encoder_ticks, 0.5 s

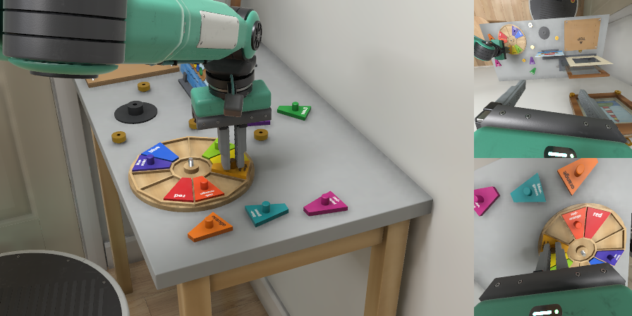R joints 108 48 -124 116 -88 67 147, 513 -244 834, 0 0 -100, -99 -11 0, 11. L joints 138 22 -99 79 -48 107 -120, 516 86 1308, 0 0 -100, 0 100 0, 110. Torso joints 556. Camera 425 -1093 1383, 9 84 -54, 99 -13 -2
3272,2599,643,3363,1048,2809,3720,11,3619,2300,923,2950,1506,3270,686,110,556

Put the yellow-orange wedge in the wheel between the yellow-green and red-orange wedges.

3269,2599,641,3365,1039,2805,3725,23,3619,2300,923,2950,1506,3270,686,110,556
